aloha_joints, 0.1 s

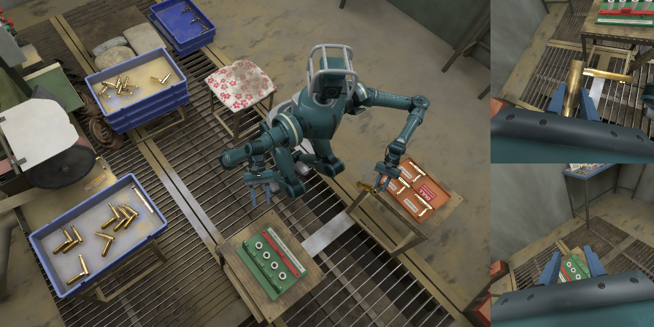R joints -19 88 82 104 -107 100 21, 356 -563 1068, 79 -32 -52, -37 -93 0, 44. L joints 97 48 -95 116 -101 46 -8, 495 67 771, 43 -54 -72, -90 -26 -34, 27. Torso joints 129. Base. Camera 719 -885 2259, -40 26 -88, 51 86 2
[1.689, 0.844, -1.655, 2.019, -1.760, 0.811, -0.137, 0.24, -0.335, 1.531, 1.435, 1.816, -1.874, 1.737, 0.370, 0.40, 0.129, 0.000, 0.000, 0.000]

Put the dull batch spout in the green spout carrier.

[1.689, 0.848, -1.654, 2.021, -1.757, 0.808, -0.138, 0.00, -0.334, 1.531, 1.435, 1.817, -1.873, 1.737, 0.370, 0.40, 0.129, -0.001, -0.001, 0.000]
